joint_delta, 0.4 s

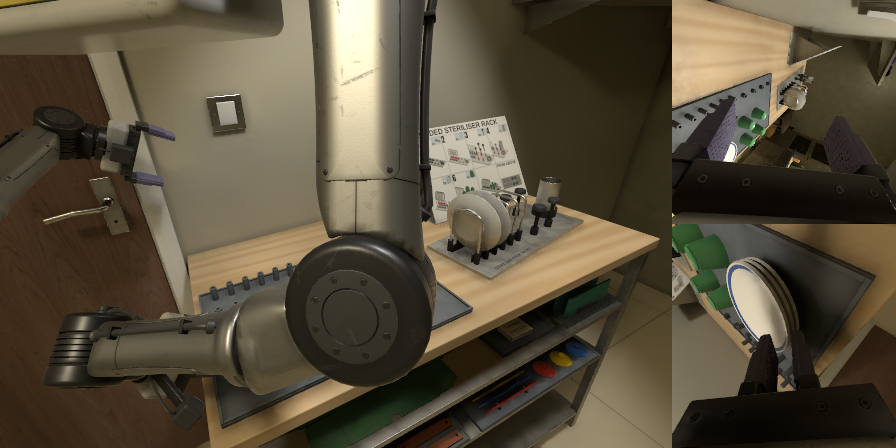R joints -22 10 -86 86 -62 -99 30, -6 -14 82, 64 -32 -70, -63 31 -71, 18. L joints -33 0 25 136 69 -72 21, 277 248 310, 65 -61 -45, 24 -39 89, 94. Torso joints 621. Base. Camera -296 -303 474, 86 25 -45, 25 -97 -6

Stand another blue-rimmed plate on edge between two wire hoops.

R504503504499506507501500 B500500500
